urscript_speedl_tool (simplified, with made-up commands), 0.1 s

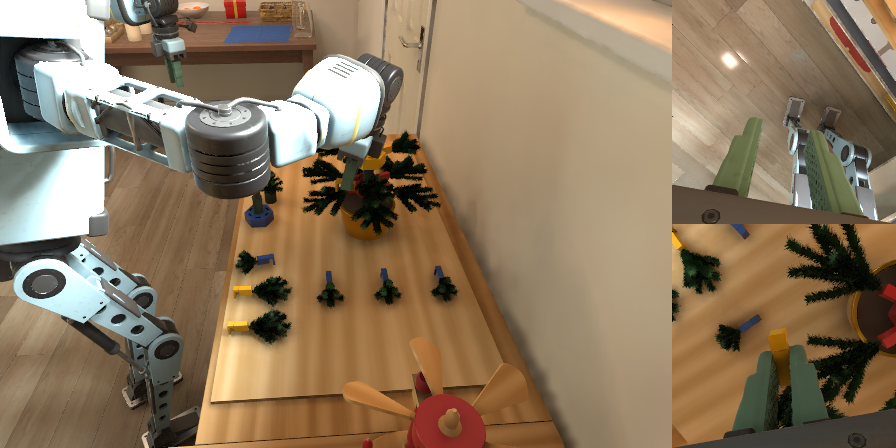R 25 463 743, -20 98 6, 30 0 95, 11. L -462 456 1282, 0 100 0, 64 0 -77, 34. Base. Camera 700, 0 61 79, 100 0 0

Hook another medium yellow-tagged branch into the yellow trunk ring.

right: speedl(in_tool([-0.071, 0.307, -0.077, -0.07, -0.01, 0.35]), a=5)
right: rq_move(255)
left: speedl(in_tool([0.000, 0.000, 0.000, 0.00, 0.00, 0.00]), a=5)
left: rq_move(177)
set_base([0.000, 0.000, 0.00])
